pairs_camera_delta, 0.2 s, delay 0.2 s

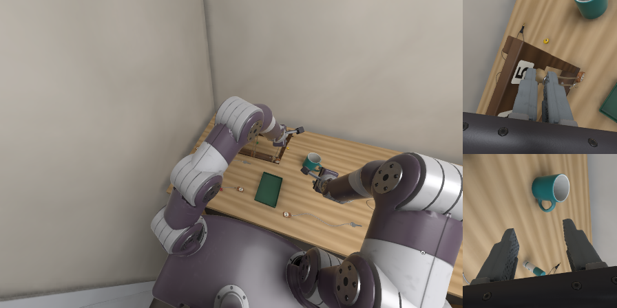R 393 99 691, 31 -7 95, 32 -93 -17, 57. L 263 -77 782, 47 3 88, -4 100 -2, 13. Camera 1630, 0 -60 -80

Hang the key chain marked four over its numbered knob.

R: position x=+0 y=+0 z=-1 | L: position x=-48 y=+34 z=-20 rotation rx=+2.6 ry=-0.8 rz=+4.8 grip=+10
